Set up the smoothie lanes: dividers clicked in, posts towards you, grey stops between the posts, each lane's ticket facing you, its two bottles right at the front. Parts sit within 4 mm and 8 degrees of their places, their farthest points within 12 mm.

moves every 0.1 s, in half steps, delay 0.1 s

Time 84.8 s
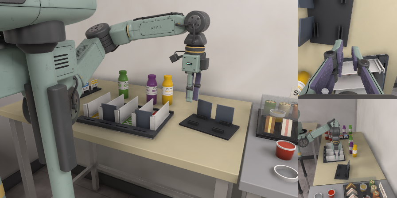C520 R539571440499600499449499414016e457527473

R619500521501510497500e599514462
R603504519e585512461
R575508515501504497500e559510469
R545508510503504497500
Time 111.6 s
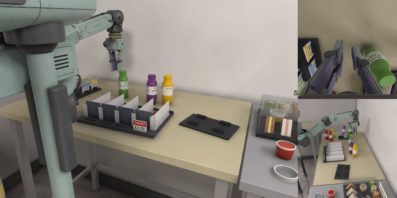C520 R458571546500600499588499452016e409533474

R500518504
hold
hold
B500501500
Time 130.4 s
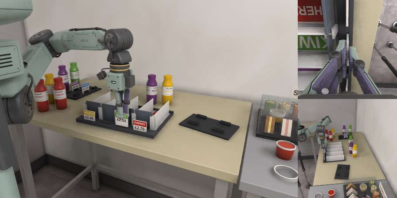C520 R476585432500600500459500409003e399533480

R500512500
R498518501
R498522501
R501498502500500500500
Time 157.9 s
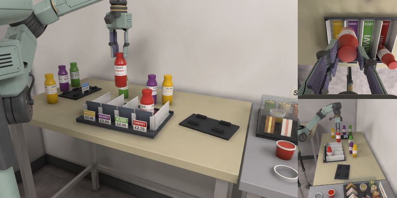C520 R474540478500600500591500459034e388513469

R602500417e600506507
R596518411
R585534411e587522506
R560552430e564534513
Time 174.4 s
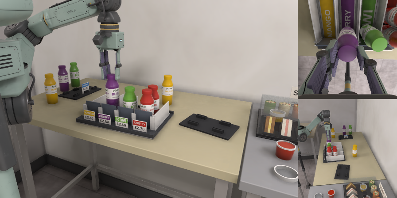C520 R466555453500600500591500459034e382523473

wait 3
R502520499
R502538499
R503544501
R500536500
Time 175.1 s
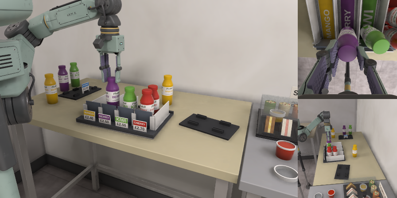C520 R466559453500600500591500459034e382525473

R500526500
R500514500
R500506500
hold
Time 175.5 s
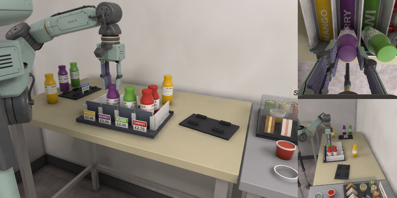C520 R466565453500600500591500459034e381527475

hold
R500500500
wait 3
R500500500500500500513
hold
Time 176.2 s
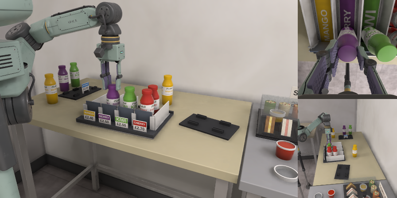C520 R466565453500600500591500459034e381527475

hold
hold
R500492500
R498474501
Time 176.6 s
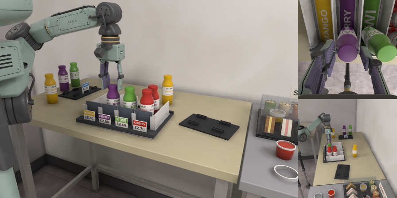C520 R466565453500600500591500459047e381527475

R490458506
R469452519
R443458536
R417468556e421512476
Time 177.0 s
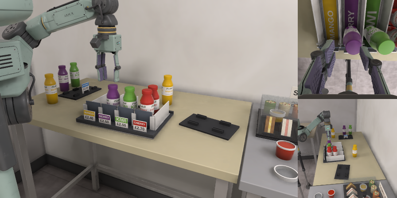C520 R460555457500600500591500459047e376526473

R401480564e401504458
R392490568e392494441
R392496570e396488430
R392500570e412494432
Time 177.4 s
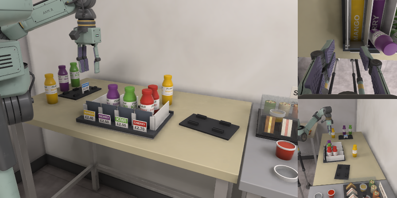C520 R438553471501600500591499459047e355526462

R389504571e422502435
R391506571e434504438
R392506570e445490434
R391506571e454498445
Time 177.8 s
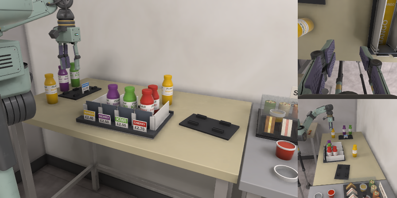C520 R418553484501600500591499459047e343527451

R394508569e464514465
R398510568e472504464
R410512560e480496467
R432512545e488500481
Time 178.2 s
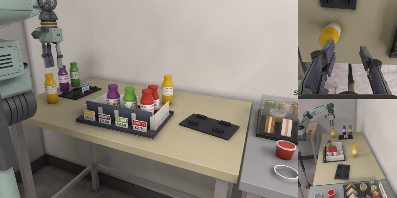C520 R393555500501600499591499459047e334527440

R457514528e491508495
R482510514
R495502504
hold
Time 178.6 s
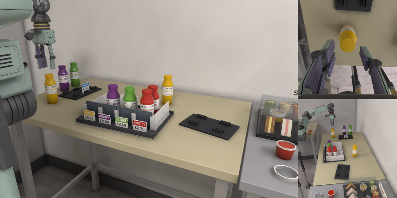C520 R388557503500600500591500459047e333529439

hold
hold
R502522499
R501544497
R499552498
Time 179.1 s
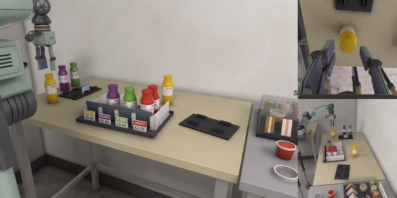C520 R388562503500600500591500459047e332531439

R500544500500500500482e490520496
R500528500e494510496
hold
hold
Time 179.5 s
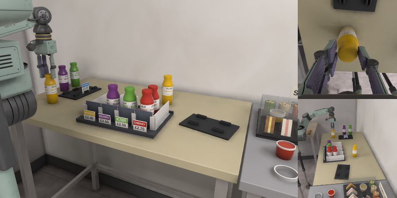C520 R388568503500600500591500459036e330534439

hold
hold
R500500500500500500494
hold
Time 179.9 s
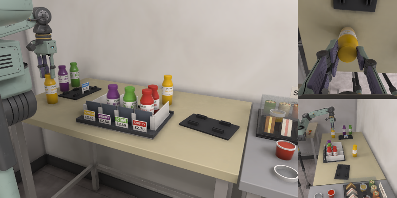C520 R388568503500600500591500459033e330534439

R502496499
R510480494
R522462485
R547452468e516466502
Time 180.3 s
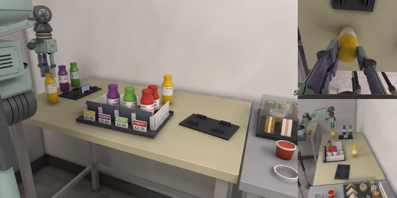C520 R390564502500600500591500459033e331532439

R571448452e520458502
R588446440e528462515
R594448434e533480532
R598452432e541484542
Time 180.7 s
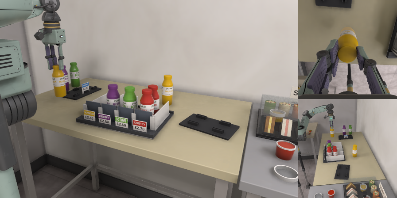C520 R405554492500600501591501459033e335525441

R598454432e548480543
R601454431e556470542
R599456431e562468540
R599460431e569472543
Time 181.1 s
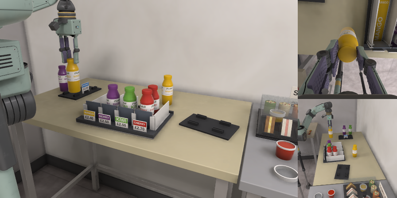C520 R425545477499600500591501459033e345520449

R597470435
R588494440
R571524452499500498500e547496531
R547552468e530530542
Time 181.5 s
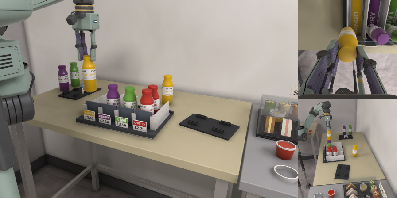C520 R444541464499600501591501459033e360513456

R527570482
R512562493
R504540498
R502518499
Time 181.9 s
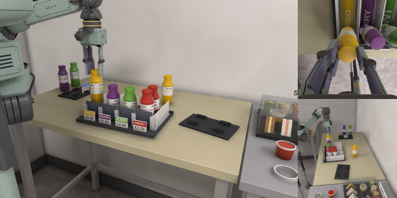C520 R450554460500600500591500459033e363519463

R500506500
hold
hold
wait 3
R500518500
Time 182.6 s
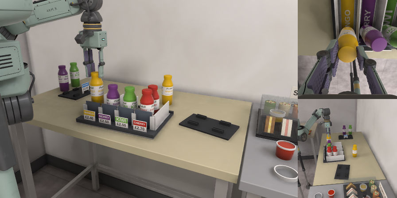C520 R450555460500600500591500459033e363520463

R503538501
R503544501
R500536500
R499526498
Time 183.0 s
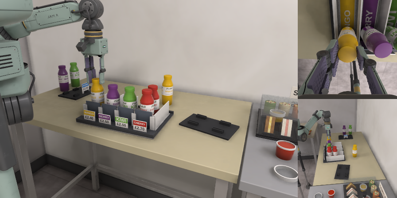C520 R450562461500600500591500459033e363523464

R500514500
R500506500
hold
hold
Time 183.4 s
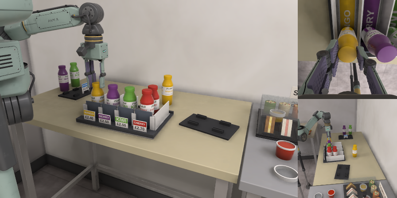C520 R450565460500600500591500459033e362524465

R500502500500500500514
hold
hold
hold
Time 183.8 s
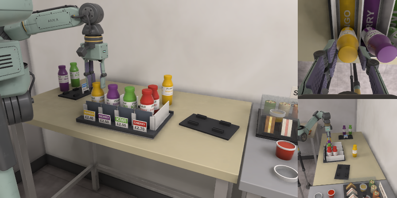C520 R450566460500600501591500459048e362524465

hold
hold
R500488500e500490494
R499466503e501482491
R492454516e499484492
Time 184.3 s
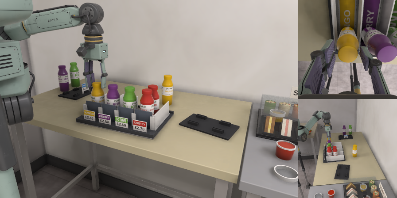C520 R450564460500600500591500459047e362523464

R481452538502500499500
R466462566504500498500
R453472592506500498500
R446482611507500497500e467526492
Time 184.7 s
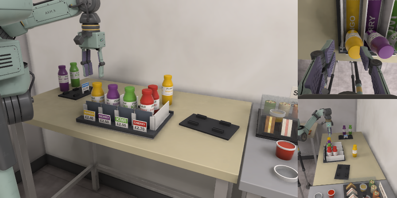C520 R446555468501600502591500459047e360523463

R442490618509500496500e468526491
R440494617509500496500e476524495
R441498619508500499500e479502485
R441502619510500498500e482492483
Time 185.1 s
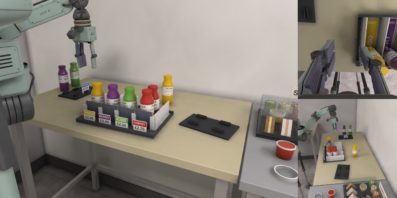C520 R434553491504600506591499459047e354528462

R441502621510500498500e487500490
R442502618509500496500e498514505
R442504618509500496500e505518511
R441506619510500498500e510516515
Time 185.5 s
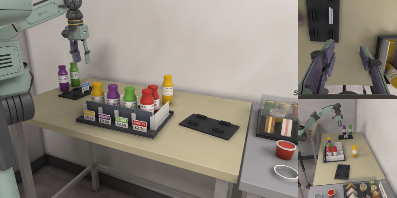C520 R421553519506599512591499459047e352530461

R441506619510498498500e518512518
R444506618512498497500e524510523
R444508618512500497500e532510526
R444508616510500498500e542506528
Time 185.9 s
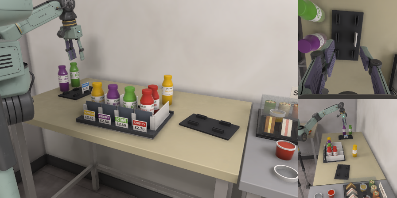C520 R408554544509598517591499459047e358532466

R446510613510500498500e552504533
R455512596510500498500
R467514572
R481510542
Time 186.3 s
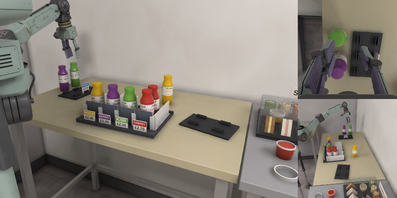C520 R398556563511597521591499459047e366533471

R493504520
R500500506504500500500
hold
hold
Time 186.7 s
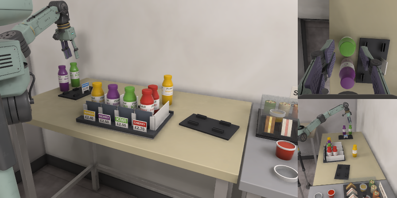C520 R396557569511597523591500459047e371534474

hold
hold
R500520500
R497542499
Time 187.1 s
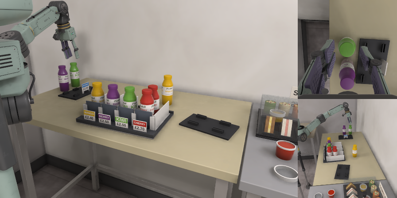C520 R396557569511596524591500459047e370534473

R497552499
R498546501500498500482
R500528500
R500508500500500500500
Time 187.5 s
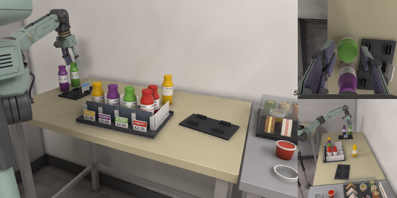C520 R395567569510597524592500460046e365539473

hold
hold
hold
hold
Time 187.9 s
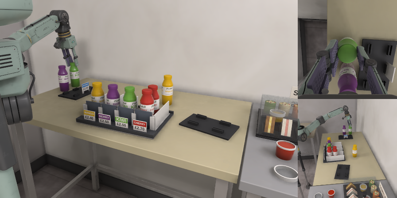C520 R395568569511597524591500459034e365540473

R502500499500500500493
R502496499500500500504
R505474496e507480497
R510450487e511464495
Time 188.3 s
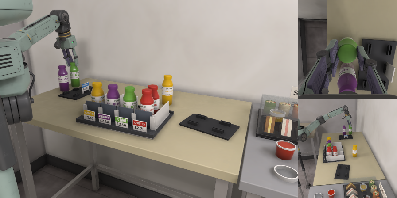C520 R396566568511597524591500459034e365539473

R529430465
R549426439
R566434419
R574450407e475472476
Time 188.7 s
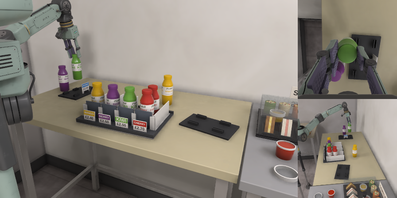C520 R405552557510596524591501460034e363532469

R580464400e475476476
R581470398e484480481
R583476397e490484485
R585482396e498482490
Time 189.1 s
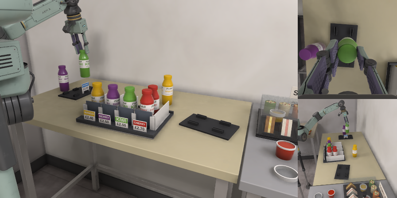C520 R420546539510596525591501460034e359528465

R583486397e503480492
R586488394e514478497
R587488395e521476498
R585490396e526474500
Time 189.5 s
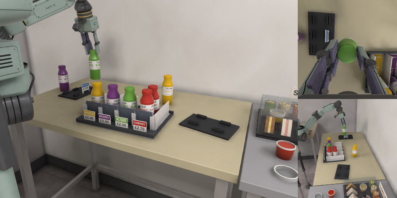C520 R438543517510596524591501459034e360524463

R585492396e533470502
R586494394e540468503
R585496396e553488519
R587496395e564494526
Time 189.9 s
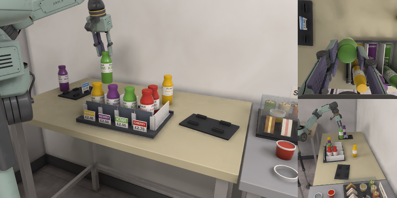C520 R456541495510596524591501460034e366517463

R586498398
R586502398e581490523
R585514396e586494521
R581528402e589504522
